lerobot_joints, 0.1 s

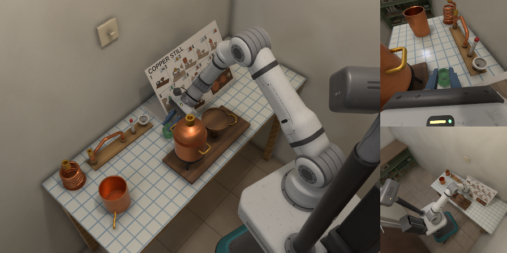R joints -7 52 102 71 55 34, 578 236 92, -7 77 -64, 100 9 -1, 25. Torso joints 501. Base. Camera -214 616 1258, 51 -31 -80, -52 -85 0
{"j1.pos": -6.9, "j2.pos": 51.8, "j3.pos": 101.6, "j4.pos": 71.0, "j5.pos": 54.7, "j6.pos": 33.9, "grip.pos": 23, "t1.pos": 500.9, "forward.pos": 0.0, "left.pos": 0.0, "turn_left.pos": 0.0}

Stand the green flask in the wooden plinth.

{"j1.pos": -5.0, "j2.pos": 49.6, "j3.pos": 102.5, "j4.pos": 68.6, "j5.pos": 56.0, "j6.pos": 35.0, "grip.pos": 19, "t1.pos": 500.9, "forward.pos": 0.0, "left.pos": 0.0, "turn_left.pos": 0.0}
